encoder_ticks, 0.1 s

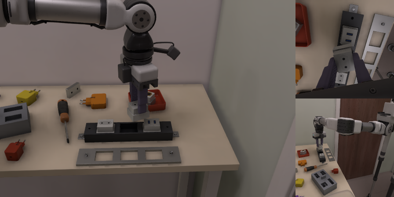R joints -39 97 96 99 85 83 -14, 754 -92 99, 1 0 -100, -72 -70 -1, 32. Torso joints 548. Base. Camera 208 -280 474, 81 24 -53, 30 -95 2
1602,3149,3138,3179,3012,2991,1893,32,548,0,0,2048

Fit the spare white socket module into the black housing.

1570,3143,3142,3209,3025,2989,2099,0,548,0,0,2048
